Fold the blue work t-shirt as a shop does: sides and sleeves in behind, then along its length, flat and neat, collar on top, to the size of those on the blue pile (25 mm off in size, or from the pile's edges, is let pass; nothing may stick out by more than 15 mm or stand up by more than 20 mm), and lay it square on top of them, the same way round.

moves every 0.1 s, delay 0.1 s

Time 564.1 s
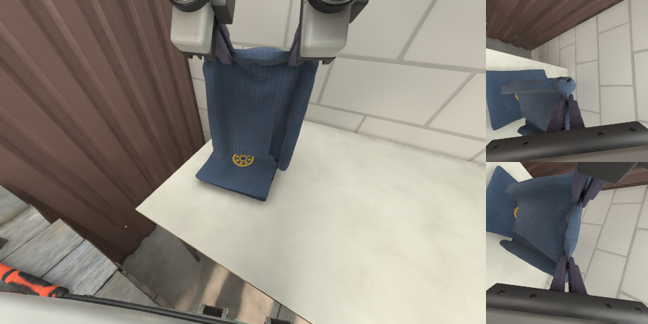C546 R527519348507560580503420559007e591483263 L491519354517560578516420558009e407492288 E508546

hold
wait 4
R497499504501501500500 L498499506501501500500
R495498510501502499500 L496498513501502499500
R492498516502503499500 L493498521502503498500
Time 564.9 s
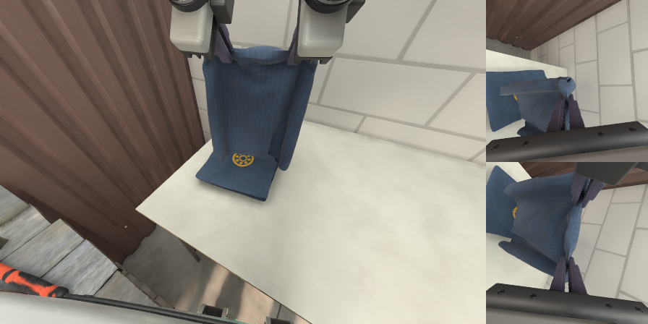C546 R526519349508559580504419559007e590483264 L490519355518559579517420557009e406493288 E508546

R491498520503504499500 L492498527503504499500
R492498522503504499500 L493498529503504499500
R494498523503504499500 L494498529503504499500
R495498523503504499500 L496498528504504498500
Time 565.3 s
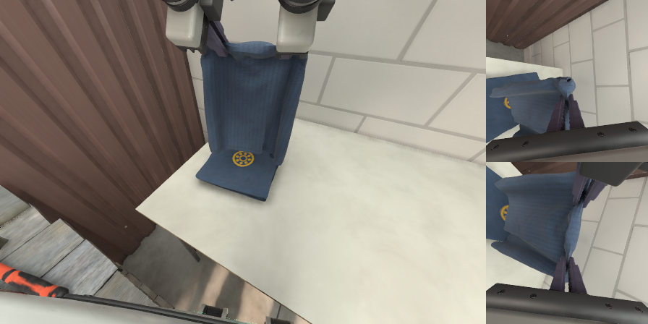C546 R522518359515556582507417555007e579483269 L487518369524556579519417553009e403498290 E508546

R496498523503504499500 L498498527504504498500
R498499523504504499500 L499498527504504499500e500506503
R499499523504504499500 L501499527504504499500e502505504
R501499523504504499500 L502499526503504499500e505506506
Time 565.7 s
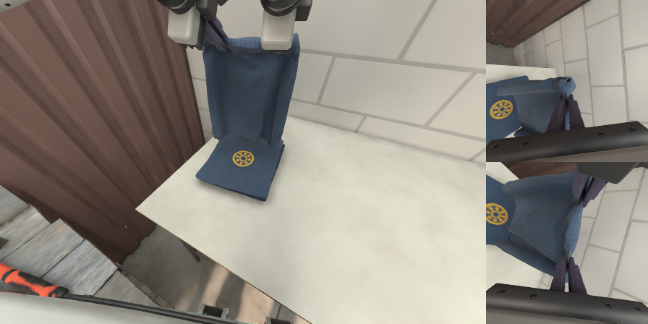C546 R521518369521552583509415551007e571485273 L487518381530552580521415548009e403502291 E508546

R502499523503503499500 L503500526503504499500e506507507
R504500524503501499500 L506500526504502498500e509506508
R506500525504500499500 L508500526505500498500
R509502526504500499500 L509500526505500499500
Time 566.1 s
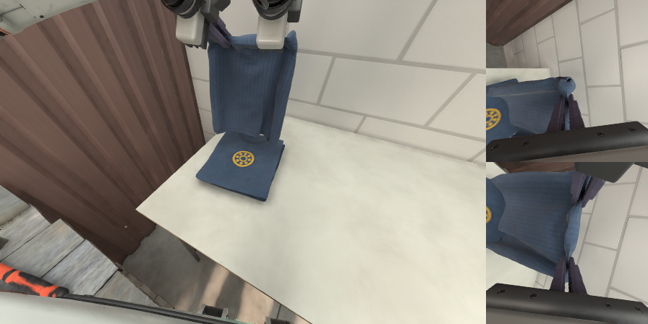C546 R523518380524548584509412547007e566489277 L489518392533548581521412543009e407504295 E508546

R510501527504500498500 L510502527504500499500
R510502527504499498500 L510502527504500499500
R510502527504499499500 L510502526504500499500
R511502527504500499500 L510502526504500499500
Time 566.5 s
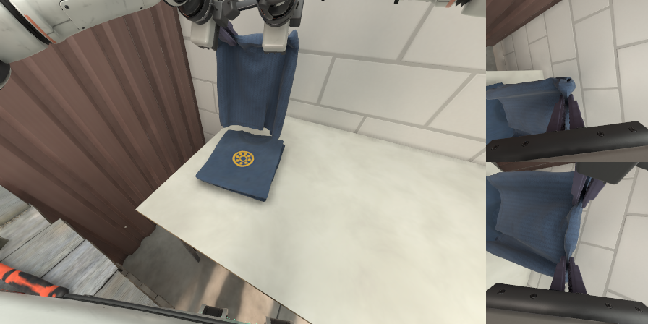C546 R527519392524543587507410543007e564494280 L493519404534543583521410538009e415507299 E508546

R510503527504500498500 L510503526504500498500
R509505528504499498500 L510505528504500498500
R510507528503500499500 L509506529504500499500
R510508527503500499500 L509508528504500499500
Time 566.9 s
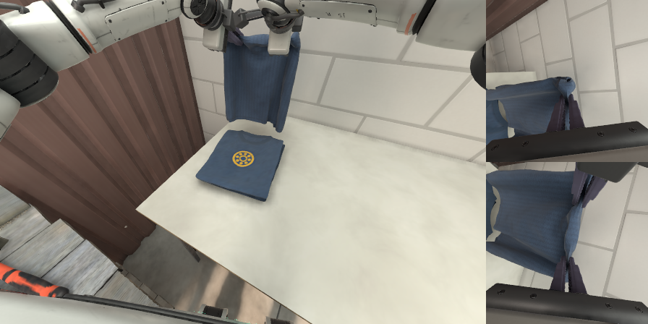C546 R532522404525539589506408539007e559501284 L498522416535539585519408534009e426511303 E508546

R508510526504500499500 L509509525504500499500
R507512522504500499500 L508511521504500499500
R506515517 L506514518503499499500
R505520513 L504521514502499499500
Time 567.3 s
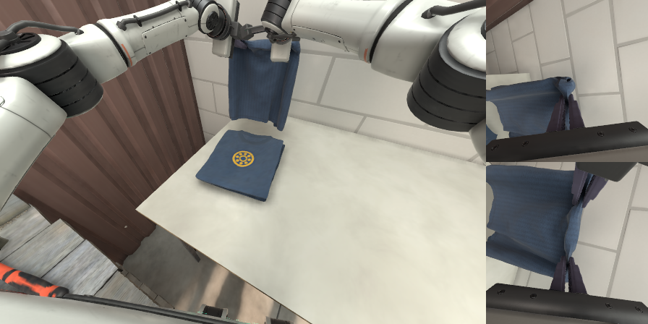C546 R535527414526535590505406535007e553510287 L501527426535535587518407531009e436517306 E508546

R503526510 L504526510e510512502
R501525506 L502526506
R499520500 L500520500500500500500
R496512488500500500500 L495512488499500500500
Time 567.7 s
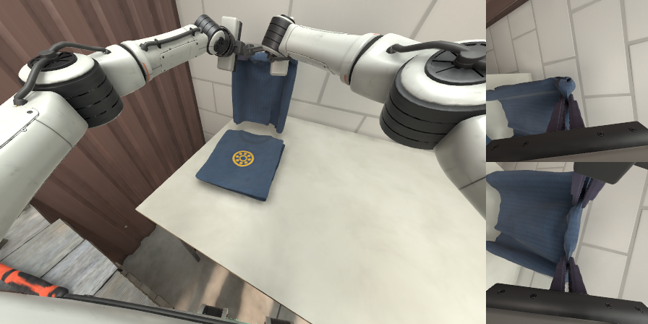C546 R536537417526535590505406535007e552515288 L502538428535535587518406530009e438521306 E508546

R492508477498500500500 L492507477498500500500
R491505471498500501500 L490504471498500501500
R490505470498500501500 L489506470498501501500
R491507472497500501500 L490507471497501501500
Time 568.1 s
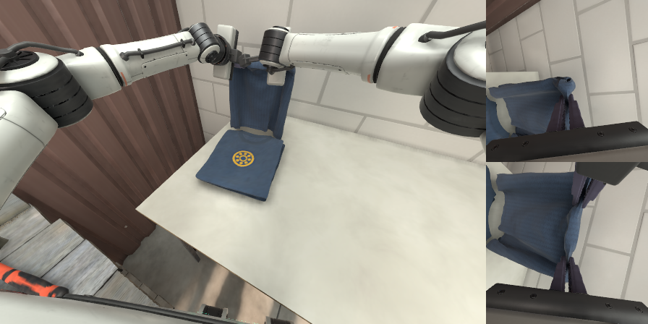C546 R532541406525537589505407537007e562508287 L498541417535537586519407533009e423520305 E508546

R491508473497500501500e510486494 L491507473497500501500e475495493
R492508474497500501500 L492508475497500501500e479495493
R492509475497500501500 L492510475497500501500
R492511476497500501500 L491511476497500501500
